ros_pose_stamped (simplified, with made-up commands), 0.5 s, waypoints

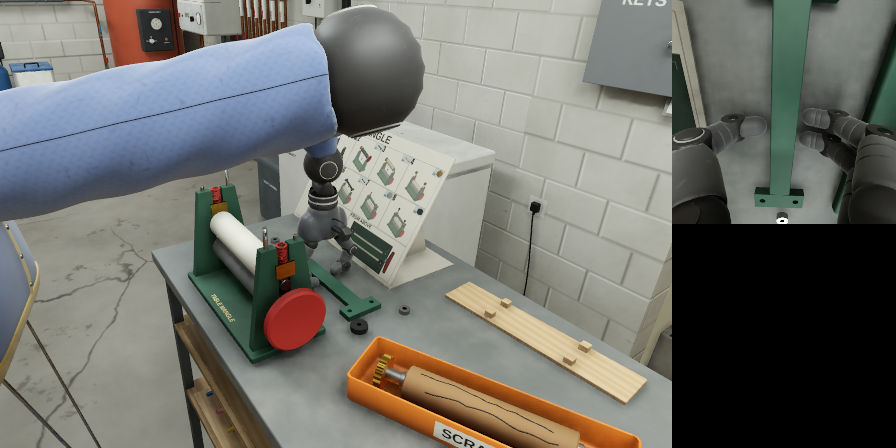R 705 97 2, 0 1 -100, -96 -28 0, 40, tips 0 -32 158, 15 30 159, -15 30 159. Camera 447 -744 581, 29 84 -45, 95 -31 2
pose: {position: {x: 0.7046, y: 0.0973, z: 0.0018}, orientation: {x: -0.799, y: 0.601, z: 0.002, w: 0.002}}
gripper: {position: 0.0397}
thumb: {thumb_x: 0.0000, thumb_y: -0.0319, thumb_z: 0.1582}
index: {index_x: 0.0152, index_y: 0.0303, index_z: 0.1593}
middle: {middle_x: -0.0152, middle_y: 0.0303, middle_z: 0.1594}

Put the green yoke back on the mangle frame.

pose: {position: {x: 0.7048, y: 0.0976, z: -0.0011}, orientation: {x: -0.802, y: 0.597, z: 0.003, w: 0.002}}
gripper: {position: 0.0304}
thumb: {thumb_x: 0.0000, thumb_y: -0.0304, thumb_z: 0.1591}
index: {index_x: 0.0152, index_y: 0.0235, index_z: 0.1603}
middle: {middle_x: -0.0152, middle_y: 0.0234, middle_z: 0.1604}
